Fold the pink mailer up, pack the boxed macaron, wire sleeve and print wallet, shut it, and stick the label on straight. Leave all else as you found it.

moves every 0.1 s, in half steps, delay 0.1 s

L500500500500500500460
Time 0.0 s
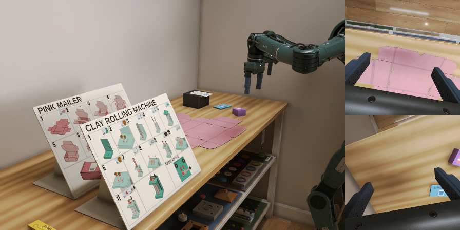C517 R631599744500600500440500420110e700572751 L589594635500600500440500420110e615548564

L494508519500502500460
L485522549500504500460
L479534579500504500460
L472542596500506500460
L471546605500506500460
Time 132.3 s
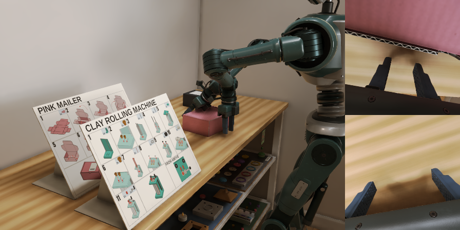C517 R524636680448574543564500577100e605555693 L564640632504600497564500577041e537553571

hold
L498502502
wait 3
R502496502492502489500 L508492482e494486491
R509480502482504481497 L514476469500496500488
R520452527481516496500 L501444477498472502500
R536436554482528514497 L482418504498448502500
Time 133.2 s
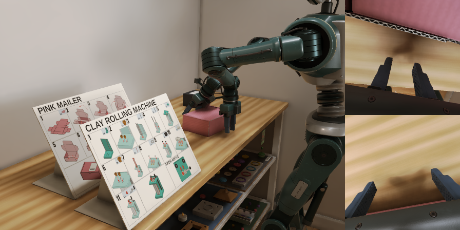C517 R525633680455581537566501575097e605553695 L566637628504600497562500579033e536551569

R543436577480542531497 L464416532499438504500
R546448582477548537500 L450432553499436504500
R553460585476552542497 L441448572501434504500
R556470584474550542500e592506560 L439462578500434502500
R559480588472548543497e597508553 L438472584501434504500
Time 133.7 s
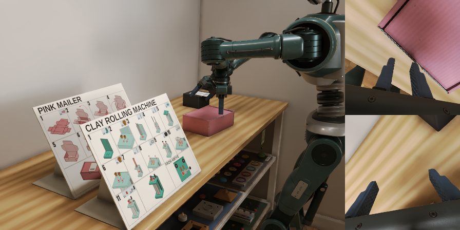C517 R539618702447574542584540536091e627548716 L553618642502600499503501600029e535542572

R561488587471548545500e601514544 L439478588501434504500
R561494587471546545497 L443484590503434504500
R559498588470544543500 L445488589503436504500
R553502587470540543497 L449492586503440504500
R546506584470536541500 L450492584503442504500
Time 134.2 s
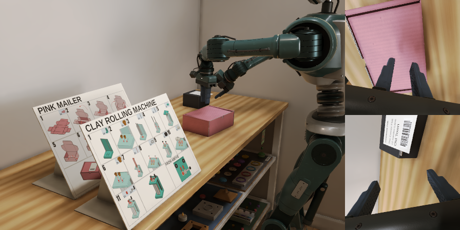C517 R553616723439564547569572492082e649552724 L539614664500600500451500587029e542543588

R540510573474530534497 L458496572503450504500
R529510559483520524500 L467498558502462502500
R518506535491512514497 L481500535502476502500
R507502515
R500500500498500502497 L496502501
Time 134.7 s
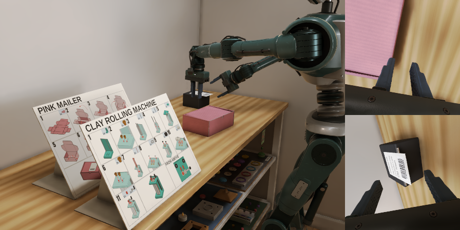C517 R561618738434557549546582466076e664555725 L531612678499600501424498564029e558545608

hold
R500502500500500500497
hold
R500500500500500498497
hold
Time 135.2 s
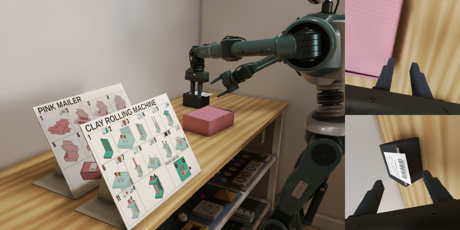C517 R561618738434557549546582466067e664555725 L530612678498600501424498565029e558545608

R500500500500500500497
L502500500
R500500500500500500497
hold
R500500500500500500497
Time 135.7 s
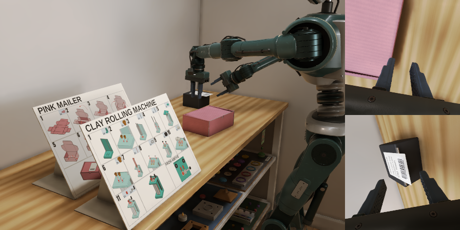C517 R561618738434557549546582466061e664555725 L531612678498600502424498565029e558545607

hold
R500500500500500500497
hold
R500500500500500500497
hold
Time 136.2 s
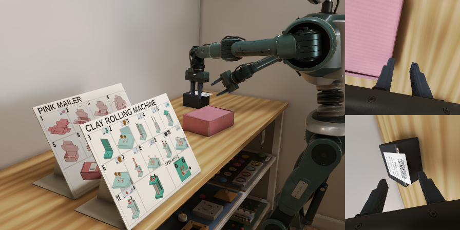C517 R561618738434557549546582466052e664555725 L531612678498600502424498565029e558545607

R500500500500500500497
hold
R500500500500500500497
hold
R500500500500500500497
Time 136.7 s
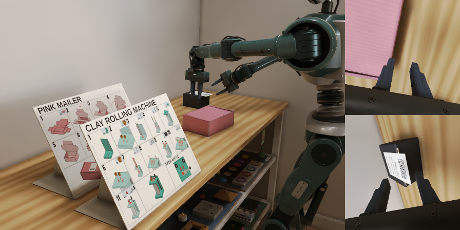C517 R561618738434557549546582466046e664555725 L531612678498600502424498565029e558545607

hold
R500500500500500500497
hold
R493506504500500500496
R471526518e466512495
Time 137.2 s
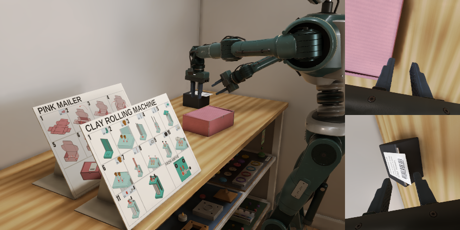C517 R561619738434557549546582466036e663555725 L531612678498600502424498565029e558545607

R453544528500502500500e447522489
R452544533e446524487
R463530526e461518488
R479506517e476506495
R491490506500500502464e494494501
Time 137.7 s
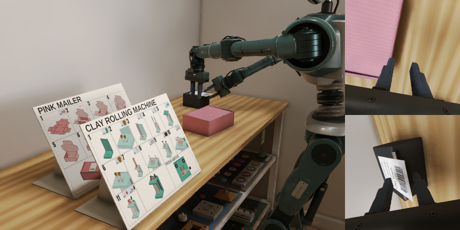C517 R551627745435557549546582466036e653559723 L531612678498600501424498565029e558545607

R496484503e501490504
R498484502500500500500e503492504
R498488500
R498492500
hold
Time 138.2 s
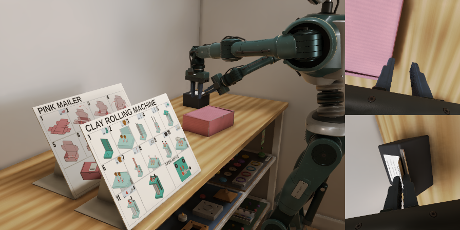C517 R550624745434557549546582466002e653558723 L531612678498600502424498565029e557545607

hold
hold
hold
hold
hold
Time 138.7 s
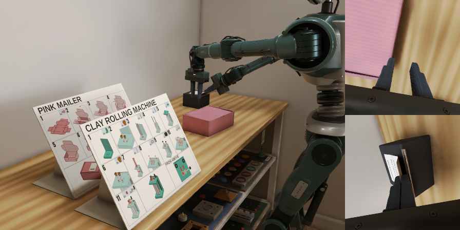C517 R550623746434557549546582466000e653557723 L531612678498600502424498565029e557545607

R502500500
hold
hold
R507488496
R512472491
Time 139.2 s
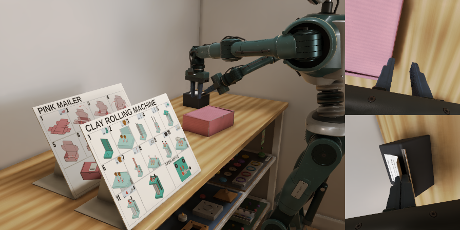C517 R550623746434557549546582466000e653557723 L531612678498600501424498565029e557545607

R518450486
R520438477
R523444442
R525458403
R524468379e498498500
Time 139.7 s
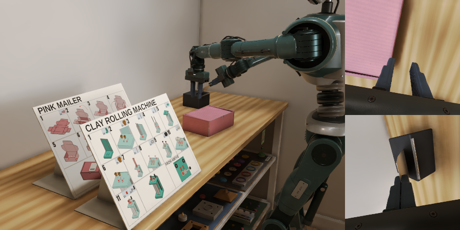C517 R555610736434557549546582466000e659552726 L531612678498600501424498565029e557545607

R523472375500502500500
R520478373500504500500
R519486375500504500500
R514494372500504500500
R510498371e420538468
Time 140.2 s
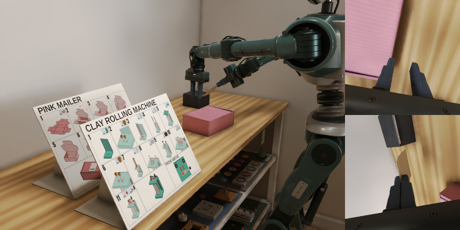C517 R561604703436557551545582465000e654555724 L531612678498600501424498565029e557545607

R502502371500504500500e407542456
R490504373500504500500e397546440
R468504378500504500500e392546424
R450500390e399536417
R446498415500502500500e419520427
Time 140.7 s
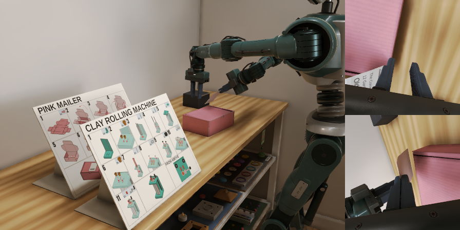C517 R556604668437557553544582464000e624568706 L531612678498600501424498565029e558545607

R452496445500502500500
R470496474
hold
hold
hold
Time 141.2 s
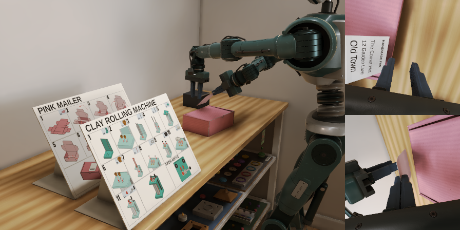C517 R550603660438557554543582463000e616569699 L531612678498600501424498565029e558545607

hold
hold
R498500502
hold
hold
hold
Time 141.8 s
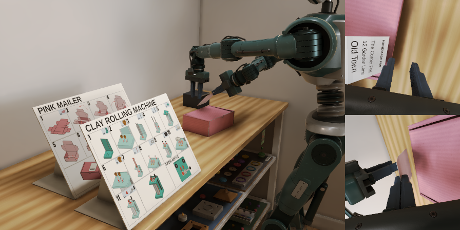C517 R550603661438557554543582463000e617569699 L531612678498600502424498565029e558545607

R502528500
R502552498
R505552495
R509538492 L502502498
R514532489 L517510484e469494470
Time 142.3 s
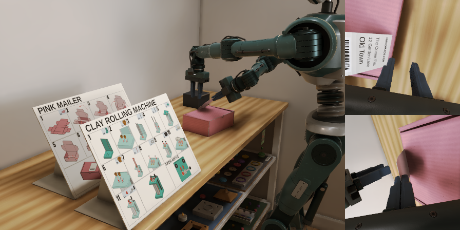C517 R550611660438557554543582463000e618573698 L531612678498600501424498565029e558545607

R516532487 L534520468
R515536485 L548530455
R516540487 L553538452
R511536492 L547542460500500500500
R505528497e501506496 L530542475
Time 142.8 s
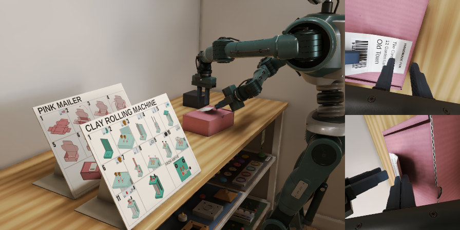C517 R554621657438557554543582463000e620579694 L541620668498600502424497565029e546547594

R502514498 L514536489
R500504500500500500513 L504528497
R500496500 L500516500
R500492500
R509490492
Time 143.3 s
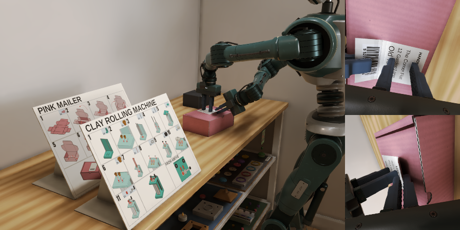C517 R554623657437556554543583463013e620578694 L544625666497600502424497565028e546549593

R519486484
R529480484 L500512500
R533480493498500498537 L500510500
R545476521489500486500 L504498497
R560472551478500472500 L509482494
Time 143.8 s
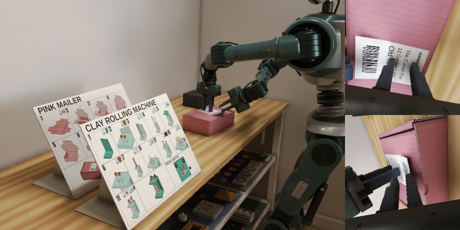C517 R561619654438558552544581462022e622578697 L544625666497600502424496565029e546549592

R566466572470500465500e571454587 L523476483e487478484
R567466576470502465500e580444590 L539482469
R565470578470502465500 L534502468
R561472579470500463500 L521518481
R551476569473500469500 L511526492
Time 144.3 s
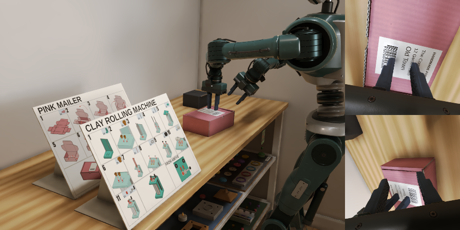C517 R578611673461586534565552445050e644564718 L550623660498600502424497565029e542547588

R537482549479500478500 L504524499
R520492528489500486500 L500516500
R507498513
hold
hold
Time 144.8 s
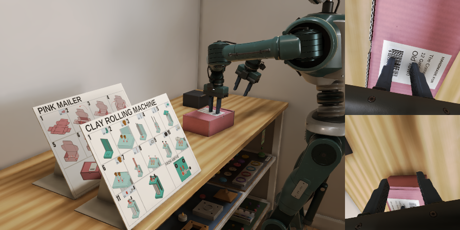C517 R585608682474594523572535440050e653559723 L551626660498600502424497565028e543548588

L500490500
L498464498498500500522
L491422496500500500500
L483394489e481438479
L481382486e481428475
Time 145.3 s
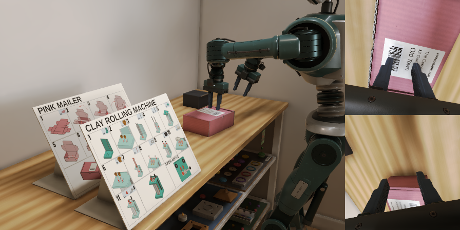C517 R585608682474594523572535440050e652559723 L551618660497600502424497565038e541544586

L481386488
L486408491
L488430492
L495466495
hold
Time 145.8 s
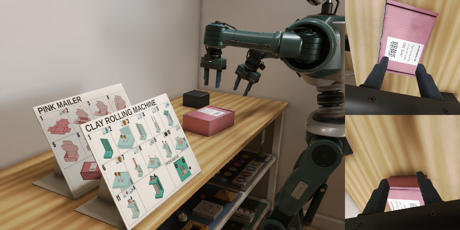C517 R585608682474594523572535440050e652560723 L546592657497600502424497565050e538530581

L500500500
hold
hold
hold
hold
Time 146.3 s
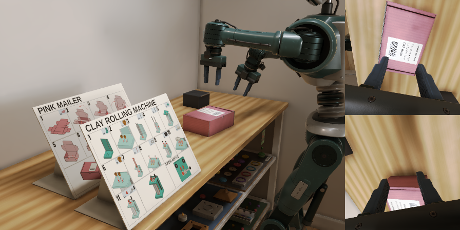C517 R585608682474594523572535440050e652560723 L546591656498600502424497565050e538529581

hold
hold
hold
hold
hold
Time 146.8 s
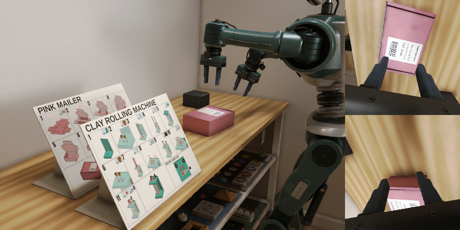C517 R585608682474594523572535440050e652560723 L546591656498600502424497565050e538529581

done
